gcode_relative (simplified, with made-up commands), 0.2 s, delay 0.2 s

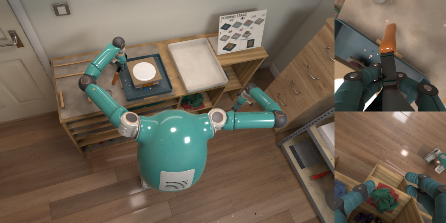R 303 -528 39, 1 1 -100, -71 70 0, 48, tips 0 -33 145, 12 32 146, -12 32 146. L 548 276 162, -3 0 -100, 72 69 -2, 0, tips 0 0 141, 12 -3 145, -12 -3 144. Base. Camera -438 237 1476, 44 -16 -88, -11 -99 13

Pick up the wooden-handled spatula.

T1 G91 G1 X0.0 Y0.0 Z0.0 A0.0 B0.0 C0.0 S47.9
T2 G91 G1 X2.2 Y18.2 Z-2.0 A0.3 B-0.2 C10.6 S0.0
